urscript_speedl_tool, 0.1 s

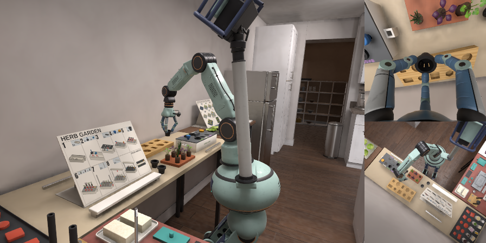R -83 353 1491, -2 100 0, -94 -2 -33, 42, tips 0 -27 146, 26 16 146, -25 15 146. Base. Camera 517, 1 19 98, 100 -3 0

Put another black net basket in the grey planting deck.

speedl(in_tool([-0.109, -0.253, -0.041, 0.00, 0.01, 0.62]), a=5)
rq_move(207)
set_thumb([0.000, 0.000, 0.000])
set_index([0.000, 0.000, 0.000])
set_middle([0.000, 0.000, 0.000])
set_base([0.000, 0.000, 0.00])
